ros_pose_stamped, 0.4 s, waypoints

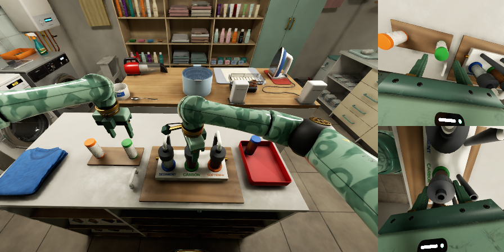R 435 -8 135, 0 0 -100, 95 30 0, 57. L 499 273 163, 0 0 -100, -1 -100 0, 62. Base. Head 0 45. Camera 125 1 589, 71 0 -71, 1 -100 0
right_pose: {position: {x: 0.4355, y: -0.0084, z: 0.1348}, orientation: {x: 0.590, y: 0.807, z: 0.001, w: 0.001}}
right_gripper: {position: 0.0571}
left_pose: {position: {x: 0.4993, y: 0.2735, z: 0.1634}, orientation: {x: 1.000, y: -0.005, z: 0.000, w: 0.002}}
left_gripper: {position: 0.0621}
base: {forward: 0.0000, left: 0.0000, turn_left: 0.000}
head: {pan: 0.007, tilt: 0.786}

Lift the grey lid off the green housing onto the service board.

right_pose: {position: {x: 0.4336, y: -0.0094, z: 0.1327}, orientation: {x: 0.600, y: 0.800, z: -0.002, w: 0.002}}
right_gripper: {position: 0.0681}
left_pose: {position: {x: 0.4992, y: 0.2733, z: 0.1635}, orientation: {x: 1.000, y: -0.005, z: 0.000, w: 0.001}}
head: {pan: 0.005, tilt: 0.786}
